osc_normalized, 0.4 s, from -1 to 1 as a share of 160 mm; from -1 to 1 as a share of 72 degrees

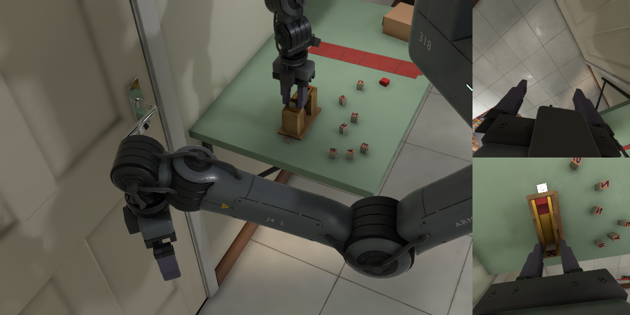R 169 -471 903, 0 0 -100, -70 71 0, 34. L 563 -14 1054, 0 0 -100, 0 -100 0, 94. Base. Camera 518 544 1806, -12 -69 -72, -96 26 -9

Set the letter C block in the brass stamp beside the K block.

[-0.119, -0.052, 0.208, 0.000, 0.000, 0.000, 0.28, 0.000, 0.000, 0.000, 0.000, 0.000, 0.000, -1.00, 0.000, 0.000, 0.000]
